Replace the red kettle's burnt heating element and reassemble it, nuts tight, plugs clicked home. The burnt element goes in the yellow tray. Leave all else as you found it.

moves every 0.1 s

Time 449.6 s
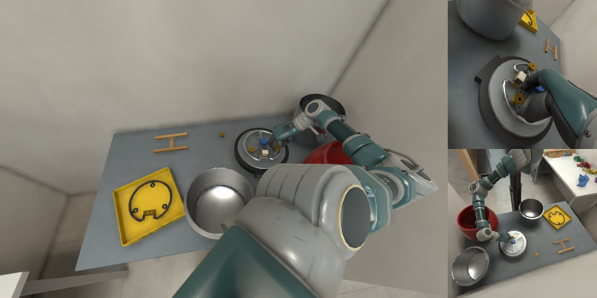C557 R564659353501600500400501501017t513531624i524565626m506562624r490540559l478540553e600592279 E452556

R499501496500558500500t507520493r500501498l500501498
R498501497501557501500e488528447
R498501497501556500500e477535452
R497501497500556500500r500501499l500501499e467542459
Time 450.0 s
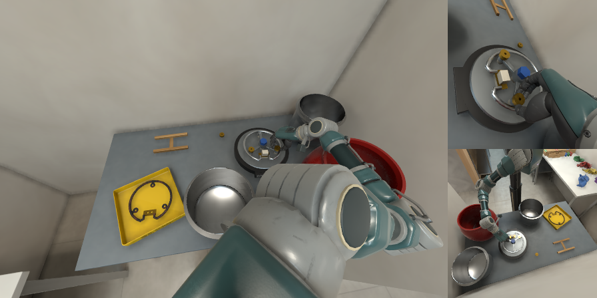C557 R565659353500600500431500572017t513532624i524566626m506563624r490541557l478541551e595603257 E452556

R497501498500557500500
R496501498500557500500e450546479
R496501499500557499500e438551491
R495501500500558499500e439544504
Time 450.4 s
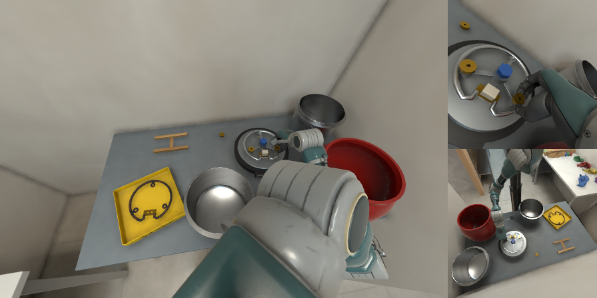C557 R565659353499600500503500600017t514532624i524566626m506563624r490542556l478542551e576621248 E452556

R495501500500558499500e459527516
R496501501500558499500e470519527
R496500501500558499500e475515538
R496500502500550499500t507519493m499494498r499501500e474513538
